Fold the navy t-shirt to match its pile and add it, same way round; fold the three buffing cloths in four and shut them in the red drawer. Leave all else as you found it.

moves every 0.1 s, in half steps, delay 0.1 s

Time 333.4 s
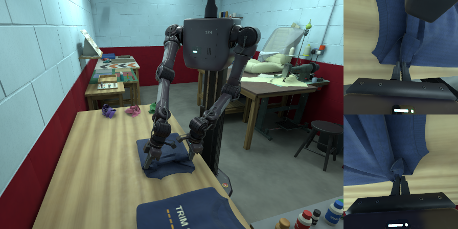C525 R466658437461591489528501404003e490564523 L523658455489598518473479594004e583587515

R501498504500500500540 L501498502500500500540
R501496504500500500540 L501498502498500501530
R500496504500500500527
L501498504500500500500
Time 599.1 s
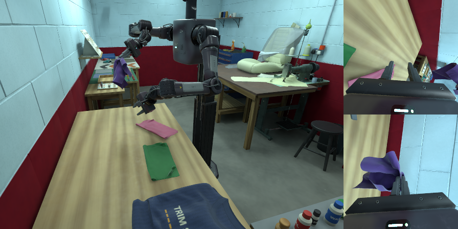C525 R419546555434550444462413468003e428508659 L447611502439564546451424542039e554576504

hold
hold
hold
hold
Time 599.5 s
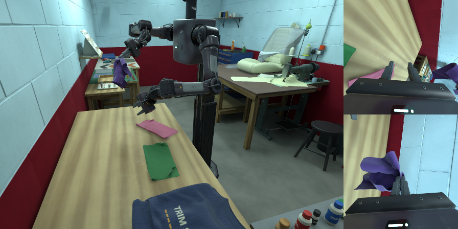C525 R419546555434550444462413468003e428508659 L447611502439564546451424542039e554576504

hold
hold
R500500500e498494499 L501498506498500503500
R498502499500502500500e500488497 L498498509496502505500e508496493
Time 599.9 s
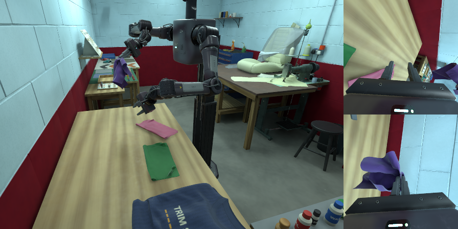C525 R419546555434550444462413468003e428508659 L447611502439564546451424542039e554576504

R494502495500504500500e500488490 L494496513491502505500e516490487
R488504493500506500500e498486483 L491494518485502509503e519490489
R483510489502508501500e499482476 L487496526482504513500e517500504
R480510487500510503500e499480469 L484492530476504517500
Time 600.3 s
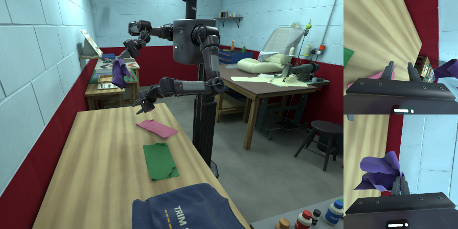C525 R417547554433550446461414469003e428505656 L446610505437565543455424548039e558575502

R478512485500510500500e499484469 L481492533473504517500
R478512485500510500500e501484467 L481492533473506517500
R477512487500512500500 L481490533475506518500
R476510486500512500500 L481490533476504517500
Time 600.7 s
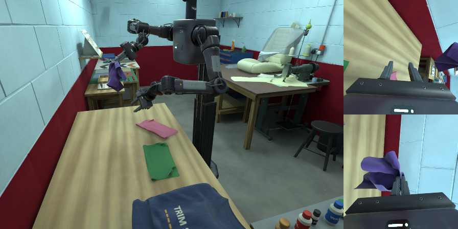C525 R412550550428550451459413472003e428501649 L442609511430563533467430563042e562577507

R478512485500510500500 L481490533475504516503
R478512485500510500500e502494466 L481492533473504517500
R478512485500512500500e504490463 L481490533473504517500
R478510485500512500500 L481490533473504517504
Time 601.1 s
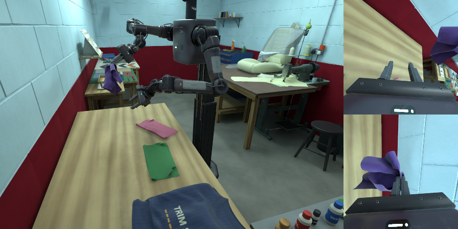C525 R406553546425550458456414475003e428501642 L437607518423559524477440577042e565579511

R478512485500510500500 L481490533475504518500
R477514484500510500500 L481490533475506518500
R477512484499512502500 L481490533473506517500
R477512487499512502500 L481490533473504517500
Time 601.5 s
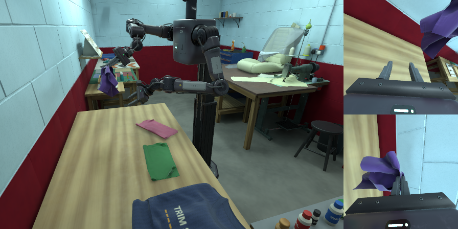C525 R401556542421550464454414479003e429502634 L432605525416553516488454588046e567581516

R478512485500510500500 L483488535473504517500
R478512485500510500500 L483488535473504517503
R478512485500510500500 L483490535475504518500
R478512485500512500500 L483490535475506518500
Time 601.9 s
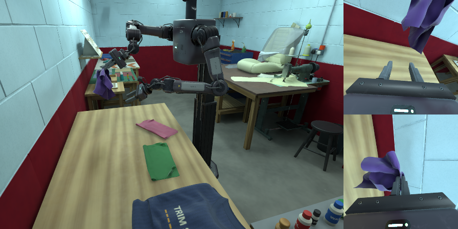C525 R395559538418550471453413483003e430504627 L428603532411544509496472596046e567582519

R478512485500512500500 L481488533473506517500
R480510487500510500500 L482488532475504516500
R483508489500508500500 L486490530479502514500
R488506493499506502500 L490492525483502512500
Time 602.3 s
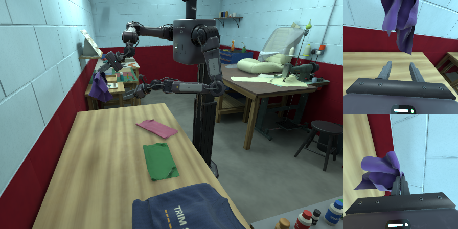C525 R390562534416550478452413487003e432507620 L424601539406534505502490600049e565584522

R492504497499504502500 L493494518488502508500
R497502498500504500500 L497496510493502505500
hold
L502498501
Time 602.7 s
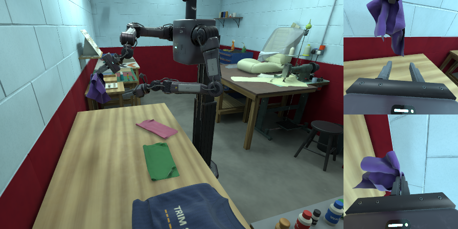C525 R387563533415550482452413489003e433508616 L422600543404528504504500600049e564584524

hold
hold
hold
hold
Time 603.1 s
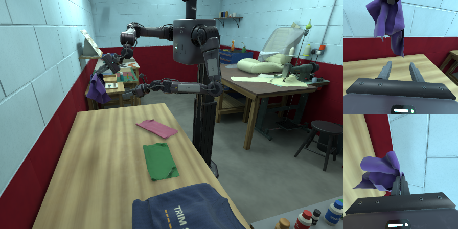C525 R388563532415550482451413489003e433508616 L422600543404528504504500600049e564584524

hold
hold
hold
hold
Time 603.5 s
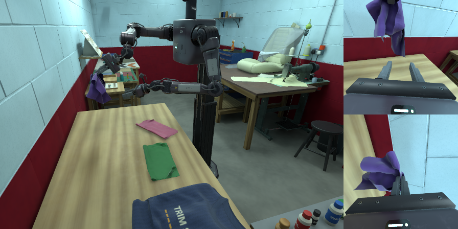C525 R387563532415550482451413489003e433508616 L422600543404528504504500600049e564584524

hold
hold
hold
hold
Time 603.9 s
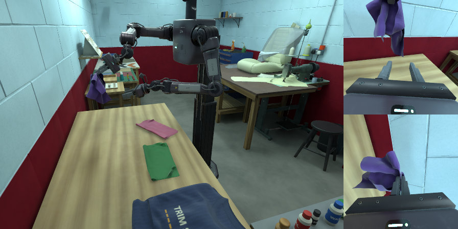C525 R387563532415550482451413489003e433508616 L422600543404528504504500600049e564584524

hold
hold
L495502506500500500487
L487504510
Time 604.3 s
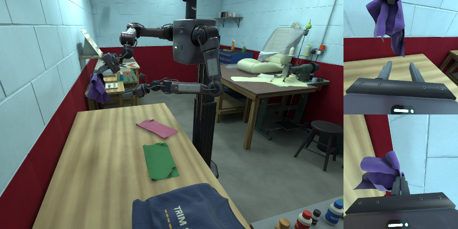C525 R387563532415550482451413489003e433508616 L422600543404528504504500600049e564584524

L476508514
R502498504498500499500 L465512518
L457514519
L454516519
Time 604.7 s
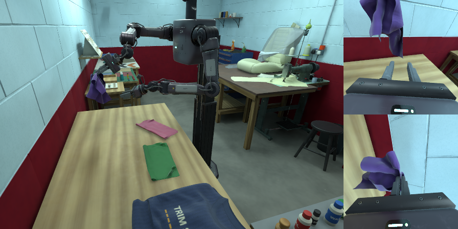C525 R388563532415550482451413489003e433508616 L416602545404528504504500600036e558586526

L453516517
L454516512
L454514509
L454514507
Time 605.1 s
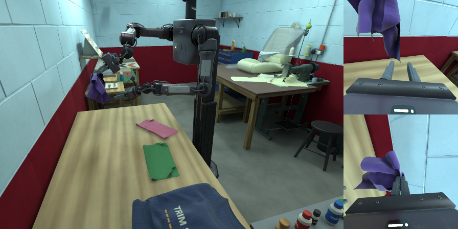C525 R387563533415550482451414489003e433508616 L405606548404528504504500600036e548587530

L456512504
L460510502
L472506500
L484504500
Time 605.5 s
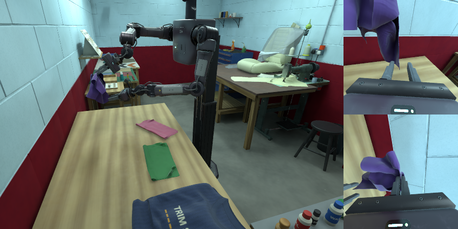C525 R387563533415550482451414489003e433508616 L395609549404528504504500600036e537586533

L494502501
hold
hold
R502498501 L503498500500500500478
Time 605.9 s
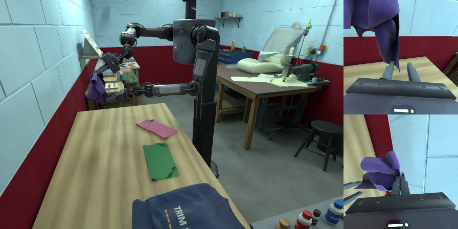C525 R387563533415550482451413489003e433508617 L392610549404528504504500600036e535586533

hold
hold
hold
hold
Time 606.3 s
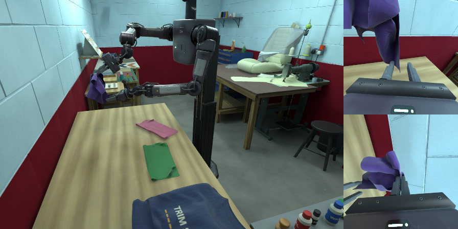C525 R387563533415550482451414489003e433508616 L393610549404528504504500600036e535586533

hold
L503498502499500502486
hold
L502498501500500500500
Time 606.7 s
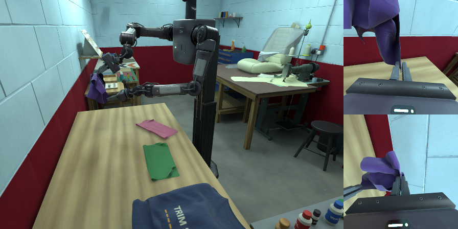C525 R387563533415550482451413489003e433508616 L393610549404528504504500600002e535586533

hold
hold
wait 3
R502498507 L504498498497500500500
R501498511497500500500 L506498492496502499500
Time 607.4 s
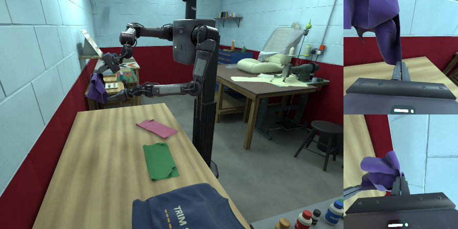C525 R387563533415550482451414489003e433508616 L393610549404528504504500600002e535586533

R501500518496498499500 L512500484491504498500
R501500524496496499500e489490533 L517498475487506500500
R501502531494494498500 L522498469483506499500
R501504537492494497500 L527496463481508498500
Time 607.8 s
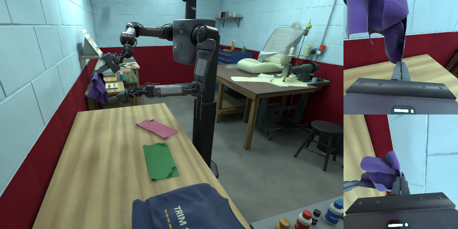C525 R387563537416550478451413491003e431507621 L395610544404529505507508599002e537585529

R502510540492494497500 L528494461478508498500
R503510538491494498500 L526492462477510497500
R503512535491494498500 L524492463477510497500
R505512532492494497500 L526490464478508498500
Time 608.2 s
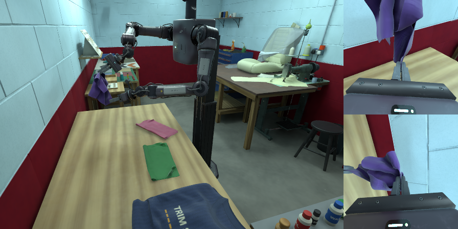C525 R387566545418550471450414494003e428506634 L401609535405532506514524596002e542584520

R506514531492494497500 L526490467478508498500
R506514528491494498500 L525488469476510498500
R507518526488494496500 L523484467474512497500
R510520523487494494500 L524478470473514496500
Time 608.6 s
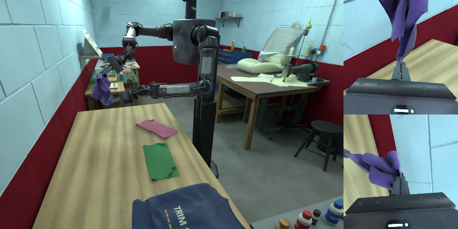C525 R388569551421550465448415497003e427506646 L406607528406534507521540589002e547581512

R511526522485496493500e504494539 L524470470473516496500
R511532522483496492500 L525462469473516496500
R511534522483496492500 L525454469473516496500
R512536520482496493500 L522448472470518496500
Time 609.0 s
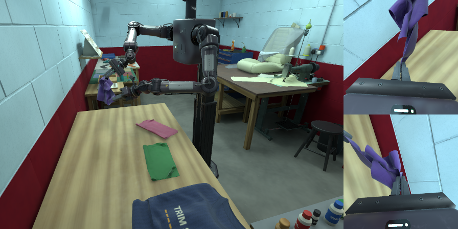C525 R389576556425550456443418504003e428505656 L411600521408539510532556576002e550574502

R515536517482494493500 L519446479470518496500
R516534512483494492500e504514524 L520446485473516496500
R518530509482496491500e504528527 L518448494473516496500
R521528506482496491539e504540527 L516450500473516496500
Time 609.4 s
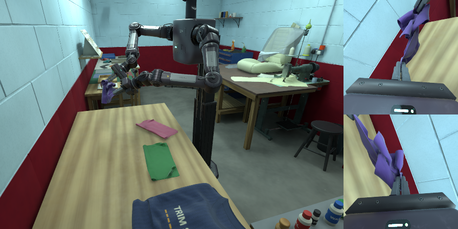C525 R392584559430548448438422512003e429507663 L415588516411544512543570557002e552566492

R522526505480496489500e506542525 L512448507476516498500
R522522502480494487500e507544526 L512446514477516500500
R526522500480494487500e508544522 L511446519477516500500
R526522500482496488500e509540517 L511448522476516498500
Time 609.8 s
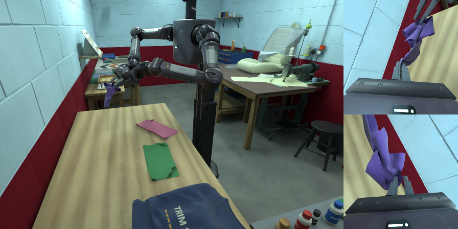C525 R397590559436546438431431521023e431516669 L418577518413548514549579537002e550561486

R527522498482496488500e509530515 L510450523477516497500
R527520498480494487500 L510454523478516498500
R528518500480494487500 L507458523477516500500
R529518502481494485500e510528513 L505464522478516498500
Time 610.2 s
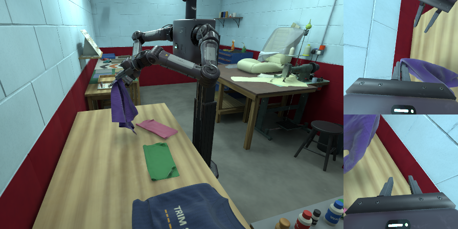C525 R402595558443542430423442527042e433523673 L419567523416551515553583517002e545556483

R528520507482498483500e515532522 L507468521484512498500
R526518513482500481500e513526518 L507474521490508500500
R526516518482500481500 L507476521493506499500
R527516521484500482500 L505476519494504501500
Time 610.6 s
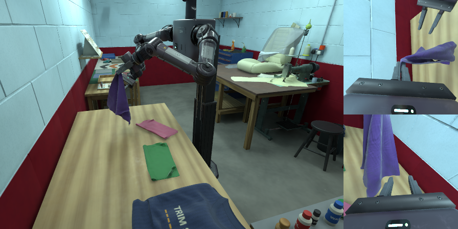C525 R408599560449540423416457533042e435529677 L420561527417554516555583503002e539553482

R526516526483500479500 L503478518494504501500
R523514529483500479500 L503480518493506499500
R522514533482500481500 L504480521493506499500
R524514537482500481500 L504484521493506499500
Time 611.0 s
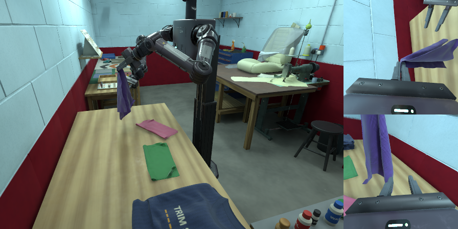C525 R413603566455537419411475538042e439531682 L420556531418555517555583497002e534551482

R523514539484502482500 L502486520493506499500
R522512540485502483500 L501488518493504499500
R518510535487500484500 L502492514494504501500
R514506527490500487500 L501496511494504501500
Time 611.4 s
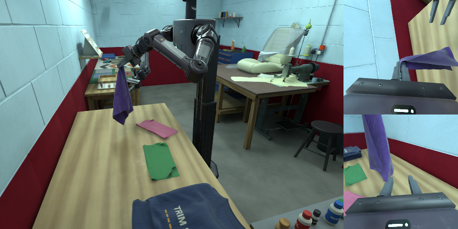C525 R417606575459533415409492541042e443532689 L420553536419556517555583491002e529550483

R511504519492500491500e513504516 L501498508
R508502512 L502498504
R505502507498500499500
hold
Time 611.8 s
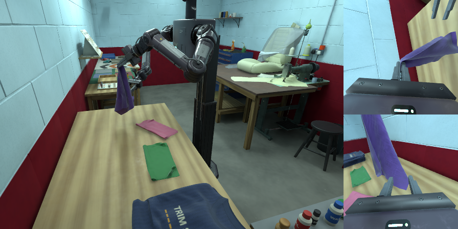C525 R419607579461531413409500541042e446533692 L420553537419556517555583489002e528549483

hold
hold
hold
R502498497 L504498498
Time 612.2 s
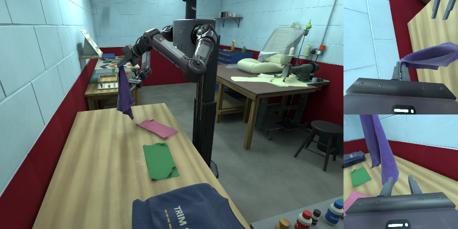C525 R419607578461531413409500541042e446533692 L420553537419556517555583489002e528549483

hold
hold
hold
hold
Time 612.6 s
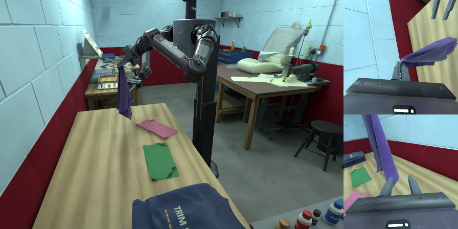C525 R419607578461531413409500541042e446533692 L420553537419556517555583489002e528549483

hold
hold
hold
hold
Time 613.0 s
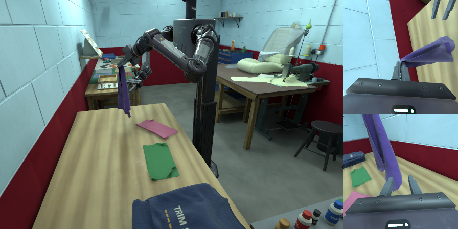C525 R419607578461531413409500541042e446533692 L420553537419556517555583489002e528549483

hold
hold
hold
hold
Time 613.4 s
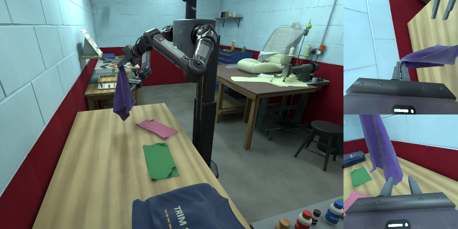C525 R419607578461531413409500541042e446533692 L420553537419556517555583489002e528549483

hold
hold
hold
hold
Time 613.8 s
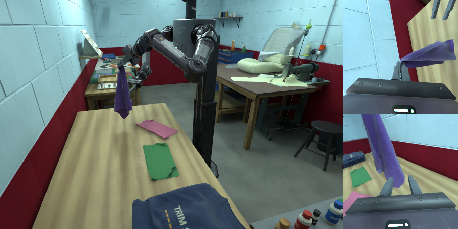C525 R419607578461531413409500541042e446533692 L420553537419556517555583489002e528549483

hold
hold
hold
hold
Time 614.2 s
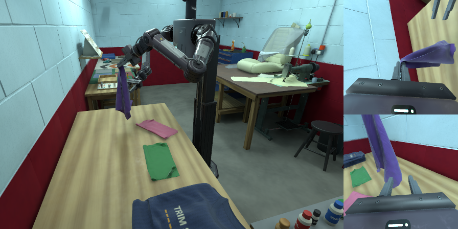C525 R419607578461531413409500541042e446533692 L420553537419556517555583489002e528549483

hold
hold
hold
hold
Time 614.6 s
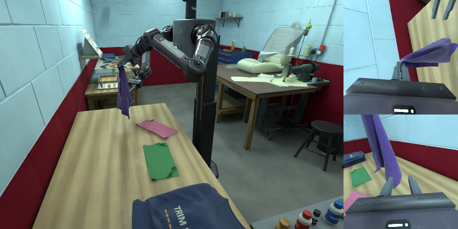C525 R419607578461531413409500541042e446533692 L420553537419556517555583489002e528549483

hold
hold
hold
hold
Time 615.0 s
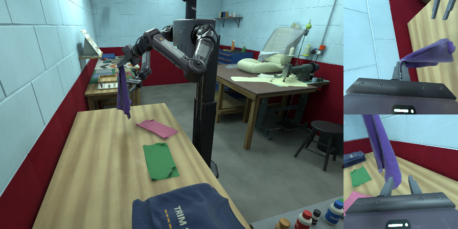C525 R419607578461531413409500541042e446533692 L420553537419556517555583489002e528549483

hold
hold
hold
hold
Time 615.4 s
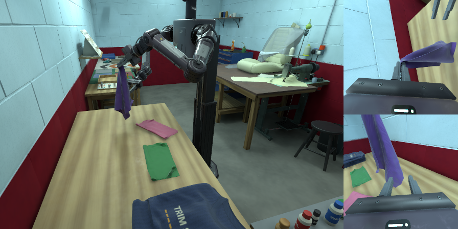C525 R419607578461531413409500541042e446533692 L420553537419556517555583489002e528549483

hold
hold
hold
hold
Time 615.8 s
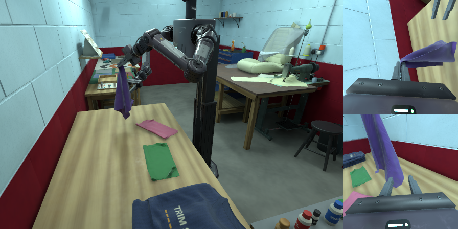C525 R419607578461531413409500541042e446533692 L420553537419556517555583489002e528549483

hold
hold
hold
hold
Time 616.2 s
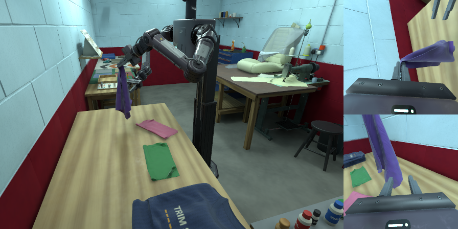C525 R419607578461531413409500541042e446533692 L420553537419556517555583489002e528549483

hold
hold
hold
hold
